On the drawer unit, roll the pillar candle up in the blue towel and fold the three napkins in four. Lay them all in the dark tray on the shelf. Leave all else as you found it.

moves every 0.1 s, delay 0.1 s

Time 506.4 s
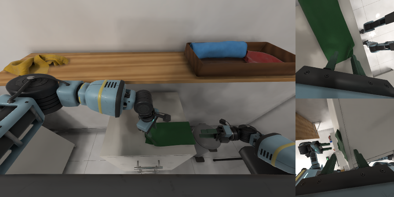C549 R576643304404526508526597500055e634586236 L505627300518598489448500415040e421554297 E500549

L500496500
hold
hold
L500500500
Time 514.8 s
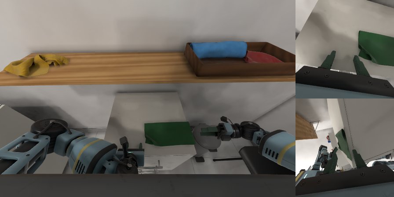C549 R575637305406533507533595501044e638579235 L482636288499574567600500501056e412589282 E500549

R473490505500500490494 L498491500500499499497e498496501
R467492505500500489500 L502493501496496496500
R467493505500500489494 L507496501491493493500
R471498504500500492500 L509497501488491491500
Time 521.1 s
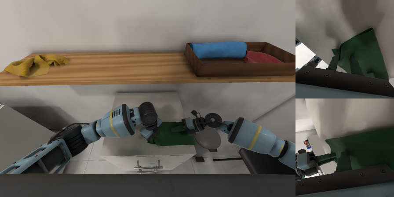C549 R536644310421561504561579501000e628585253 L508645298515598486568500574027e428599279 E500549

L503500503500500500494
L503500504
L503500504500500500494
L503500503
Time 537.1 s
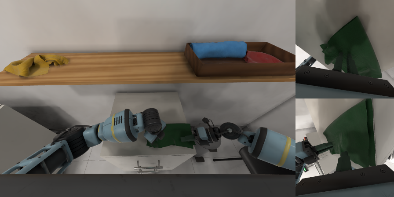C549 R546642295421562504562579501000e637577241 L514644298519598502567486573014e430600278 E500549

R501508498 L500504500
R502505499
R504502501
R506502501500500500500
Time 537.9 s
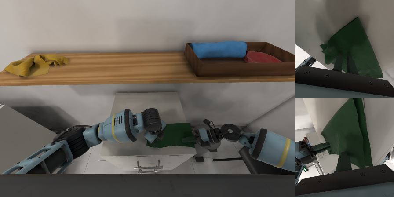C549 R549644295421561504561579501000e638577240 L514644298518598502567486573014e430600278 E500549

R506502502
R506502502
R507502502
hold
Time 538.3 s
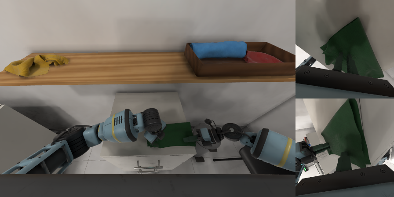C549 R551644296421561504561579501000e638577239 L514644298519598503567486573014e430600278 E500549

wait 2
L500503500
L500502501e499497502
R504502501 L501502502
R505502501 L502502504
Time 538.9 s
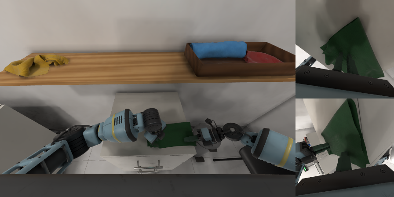C549 R552644296421561504561579501000e638577239 L514644298519598502567486573014e430600278 E500549

R506502501 L503502504
R506502501 L504502505
R506502501 L504502505
R505502501 L504502505
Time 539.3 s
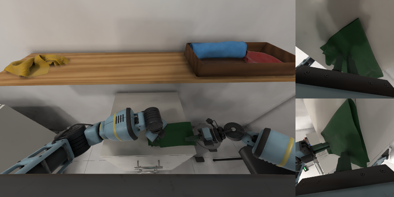C549 R553644296421561504561579501000e638576239 L515645300519598502567486573014e431599279 E500549

R505502501 L504502504
R506502501 L504502504
hold
hold
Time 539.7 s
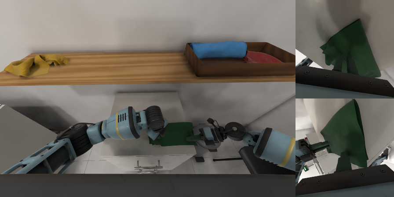C549 R555644297421561504561579501000e639576239 L517645302519598502567486573014e433599280 E500549

hold
hold
R502496500 L499495501
R502491501 L499489501
R502487502 L499484500
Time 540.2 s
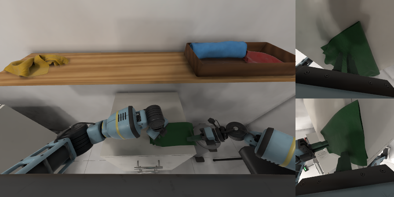C549 R556643296421561504561579501000e639575238 L517643302519598502567486573014e433598280 E500549

R503488501500500500510 L497484499500500500505
R511490504500501503500 L486484499501500499500
R519493507501501506514 L474484498502500498511
R523495508501501508500 L468484497503500497500e463496497
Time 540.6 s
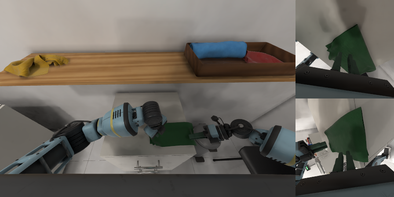C549 R560638298419558505558581501018e640572236 L511635301520598504566483573025e427597280 E500549

R524495508501501508509 L467484496503500497505
R524495509501501508500 L468483497503500497500
R523496509501501508509e500500499 L468484497503500497503
R517502507501501509500e497507502 L467485497503501496500
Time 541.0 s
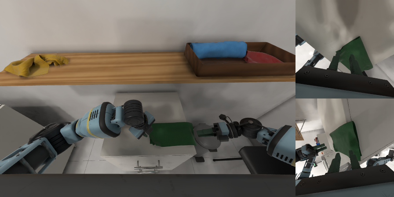C549 R569636302413549507549587501034e641572235 L499629300524597509566477572033e415595278 E500549

R511509507500501510509e493516504 L466485496502501496504
R507514506500500510500e490521507 L466485496501501496500
R508514507500500510509 L466485496501501495503
R508513507500500510500 L465486496502500495500
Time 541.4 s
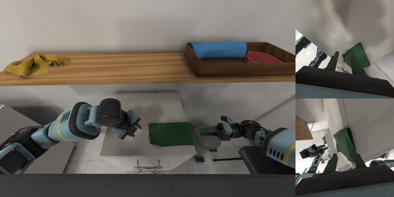C549 R574640305407536507536593501052e638577236 L484622298531595511565471570040e398592272 E500549

R507512506500500509500 L468487497502500496500
R504508503500500506500 L480492498
hold
L500500500
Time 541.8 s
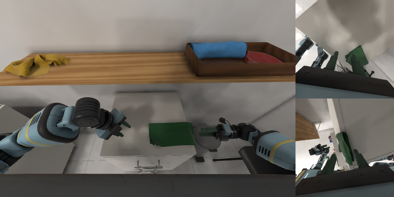C549 R577644306403525507525597500054e633586240 L473617297535593514563466569040e384587264 E500549

hold
R499500500500500499507
R495504501
R490507502500500500513
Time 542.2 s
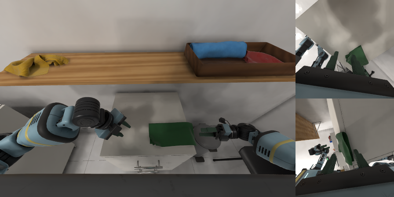C549 R577644306404526507526597501061e633586239 L473617297535593513563466569040e384587264 E500549

R487509503
R487508503
R488505501
R489501500
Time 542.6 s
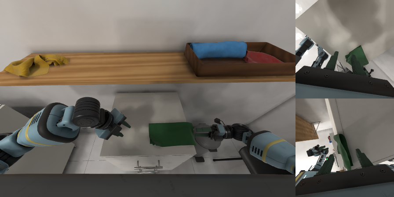C549 R571648307404526507526597501067e631589241 L473617297535593513563466569040e384587264 E500549

R489500500
R488500500
R488500500
R489500500500500500497
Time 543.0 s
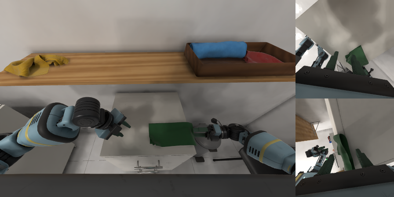C549 R566648307404526507526597501067e630590241 L473617297535593513563466569040e384587264 E500549

R494499500
R498499500500500501497
R500499500
R500499500500500501497
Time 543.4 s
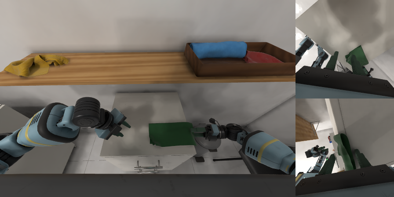C549 R564647307403525507525597501061e630590241 L473617297535593513563466569040e384587264 E500549

R500498500500500501500
R500498500500500501497
R500498500500500501500
R500499500500500501497
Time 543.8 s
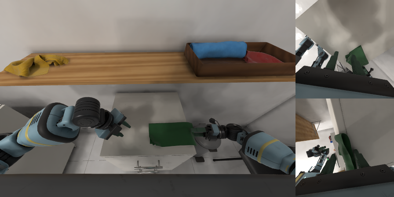C549 R564647307403524507524597501055e630590241 L473617297535593513563466569040e384587264 E500549

R500499500
R500499500500500501497
hold
R500500500500500500497
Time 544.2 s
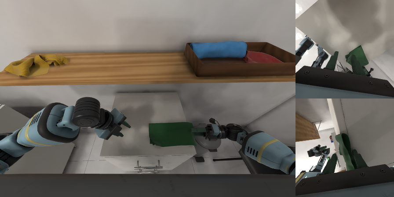C549 R564646307403522507522597500049e630590241 L473617297535593513563466569040e384587264 E500549

hold
R500500500500500500497
hold
R500500500500500500497
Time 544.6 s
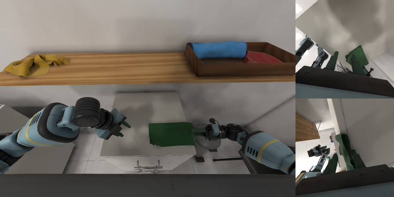C549 R564646307403522507522597501043e630590241 L473617297535593513563466569040e384587264 E500549

hold
R500500500500500500497
hold
R500500500500500500497
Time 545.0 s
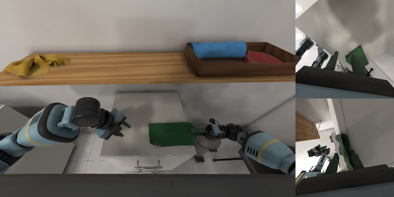C549 R564646307403522507522597501038e630590241 L473617297535593513563466569040e384587264 E500549

hold
R500500500500500500497
hold
R500500500500500500497
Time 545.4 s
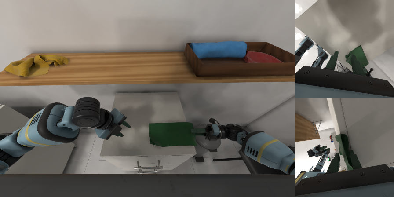C549 R564646307403522507522597501032e630590241 L473617297535593513563466569040e384587264 E500549

hold
R500500500500500500497
hold
R500500500500500500497
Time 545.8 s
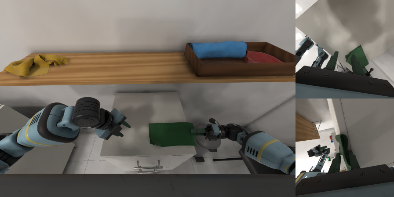C549 R564646307403522507522597501026e630590241 L473617297535593513563466569040e384587264 E500549

hold
R500500500500500500497
hold
R500500500500500500497
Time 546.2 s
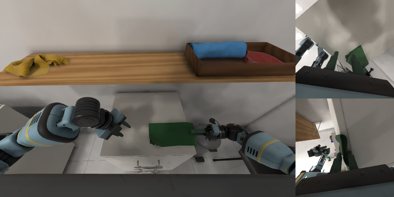C549 R564646307403522507522597501020e630590241 L473617297535593513563466569040e384587264 E500549

hold
R500500500500500500497
R500500500500500500494
R500500500500500500496
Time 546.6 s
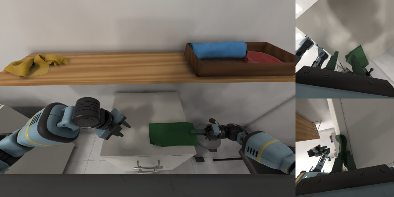C549 R564646307403522507522597501011e630590241 L473617297535593513563466569040e384587264 E500549

R500500500500500500497
hold
R500500500500500500497
hold
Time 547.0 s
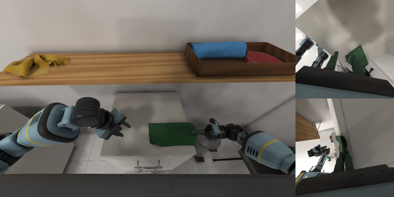C549 R564646307403522507522597501002e630591241 L473617297535593513563466569040e384587264 E500549

hold
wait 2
R497492500500500495504 L499501500502504499500
R495484499500500489500 L499502501504507499500
R493480499500500487500 L498503501505509499500
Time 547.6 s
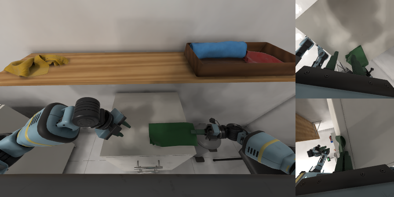C549 R563644307404527507527596501002e633586240 L473618297536592514566464566040e383587263 E500549

R493482499500500487500 L498503500505509500500
R491483499500500486500 L498502500505509500500
R488484499499499485500 L498502501505509499500
R486484499499499485500 L498503501505508499500
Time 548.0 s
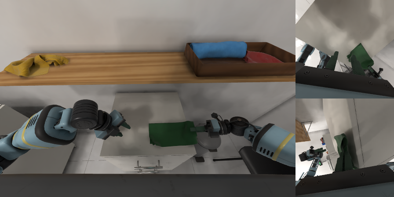C549 R559636307412546508547588501002e638576241 L472619297539591515574460554040e381586261 E500549

R486484499500500484500 L498503501505508500500
R487484499500500484500 L499502501505509500500e494495498
R487484499500500485500 L499503500505509499500
R487488499500500485500 L498503500505508499500
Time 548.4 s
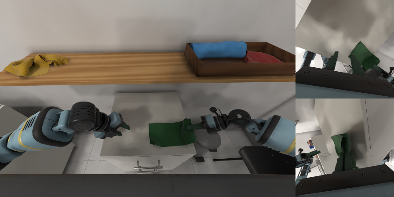C549 R554630307423563507563577501002e639570244 L471620297541590517579456543040e379585260 E500549

R486491499500500486500 L498502500505508500500
R486493499500500486500 L498502501504509500500
R486493499500500486500 L499502501504509499500
R486492500500500486500 L498503500505508499500
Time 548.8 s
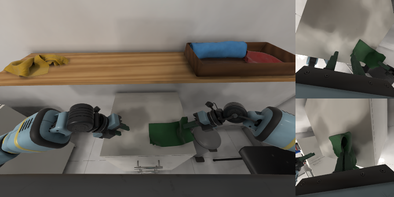C549 R548625306438578508578562502002e637568250 L471621298544588517584453529040e377584258 E500549

R486492500500500487500 L498503500505508500500
R486492499500500487500 L498503500505509500500
R486493499500500486500e482498529 L499502501505509499500
R484496499500500485500 L498503500505509499500
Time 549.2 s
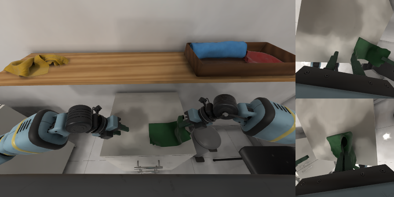C549 R541621306457590508590543502002e629568263 L470622298547586518586451512040e375583255 E500549

R481500499500500485500 L498503500505508500497
R479501499500500485500 L498502500505508500500
R480501499500500484500 L499502501505509499500
R480501499500500484500 L499503501505509499500
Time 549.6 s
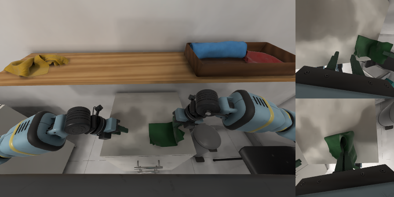C549 R532621306478597508597522502002e615569278 L469623298550585518586450497037e373582253 E500549

R479501500500500484500 L498503500504508500500
R478506499500500485500 L498502500504508500500
R477512499500500486500 L498502500505509499500
R476515499501500486500 L498503500505509499500
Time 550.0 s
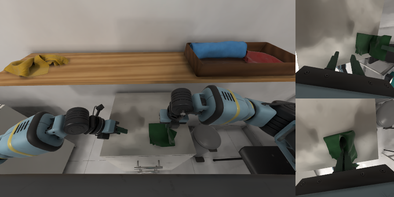C549 R524622305498600509600502502002e601570288 L469624298552584517585450484037e372581252 E500549

R476515499501500487500 L498503500505508500500
R480516499500500489500 L498502500505508500500
R484517500500500492500 L499502500505509500500
R486518499500500493500e472504504 L499503500505509499500
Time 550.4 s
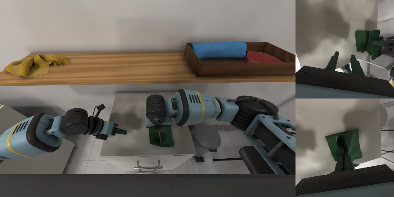C549 R515628305517598509598483502002e582572294 L468625298555582516582451470037e371580251 E500549

R487517499500500494500e474499505 L499502500504508499500
R491510500e484497504 L498501500503505500500
R497504500500500499500
R500500500 L500500500500500500500
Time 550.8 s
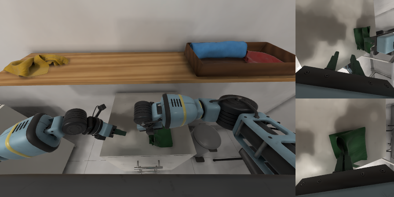C549 R510635305525596509597474501002e572572295 L467626298557581515577453457037e370579250 E500549

L501500500
hold
hold
hold
hold
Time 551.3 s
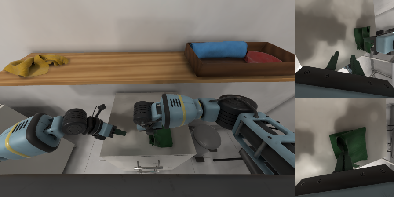C549 R509635305525596509597474501002e572572296 L467626298557581515577453458037e370579250 E500549

hold
R499503501500500497500 L495500500
R497506502500500494500e484495503 L490499500
R496508502500500493500e480492504 L488499500
R496508503500500493500e480493503 L488499500
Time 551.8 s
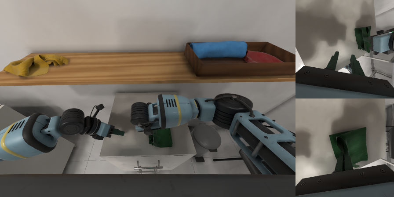C549 R508637305532594509595468501002e566571296 L464626298557581515577453458037e368577248 E500549

R497508502500500493500e480495501 L488500500
R497506502500500493513e481496501 L490499500
R498504501e488497501 L494500500
Re496499500 L498500500
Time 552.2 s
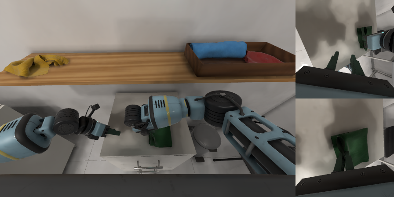C549 R507640306540591509591460502013e560569297 L460626298557581515577453458037e366575246 E500549

R500499501
R500499500500500500515
hold
hold
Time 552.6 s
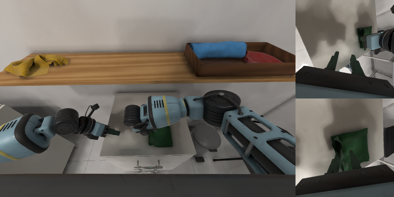C549 R507640306540591509591459501030e559569297 L460626298557581515577453458037e366575245 E500549

hold
R500500500500500500516
R499499500
hold
